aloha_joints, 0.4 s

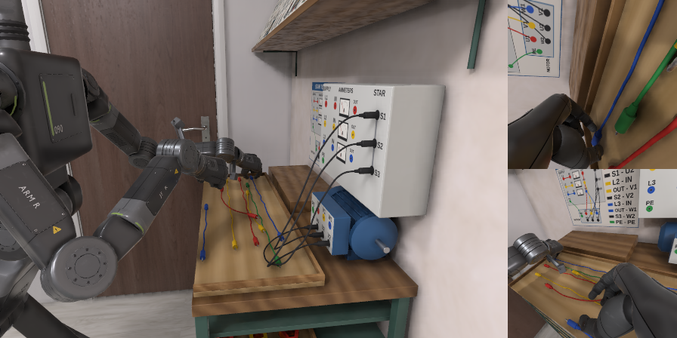R joints 30 13 -50 113 33 -61 64, 380 128 138, -19 72 -67, 97 26 0, 14, tips 15 26 124, 15 67 126, 6 43 74, -10 40 66, -21 39 60. L joints 24 36 -20 83 -8 -64 10, 542 489 25, 2 67 -74, -100 -4 -6, 10, tips 12 -29 124, 15 -65 126, 6 -44 74, -10 -40 66, -22 -39 59. Torso joints 368. Base. Camera 415 -754 418, 11 96 -28, 99 -11 -1
[0.411, 0.634, -0.351, 1.444, -0.143, -1.119, 0.181, 0.11, 0.012, -0.029, 0.124, 0.015, -0.065, 0.126, 0.006, -0.044, 0.074, -0.010, -0.040, 0.066, -0.022, -0.039, 0.059, 0.518, 0.235, -0.869, 1.978, 0.568, -1.068, 1.122, 0.15, 0.015, 0.026, 0.124, 0.015, 0.067, 0.126, 0.006, 0.043, 0.074, -0.010, 0.040, 0.066, -0.021, 0.039, 0.060, 0.368, 0.000, 0.000, 0.000]

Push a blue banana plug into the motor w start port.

[0.407, 0.635, -0.350, 1.439, -0.142, -1.111, 0.184, 0.00, 0.015, -0.038, 0.125, 0.016, -0.055, 0.126, 0.006, -0.044, 0.073, -0.010, -0.040, 0.066, -0.021, -0.039, 0.059, 0.518, 0.234, -0.869, 1.977, 0.568, -1.069, 1.122, 0.15, 0.015, 0.026, 0.124, 0.015, 0.067, 0.125, 0.006, 0.043, 0.074, -0.010, 0.040, 0.065, -0.021, 0.039, 0.060, 0.368, 0.000, 0.000, 0.000]
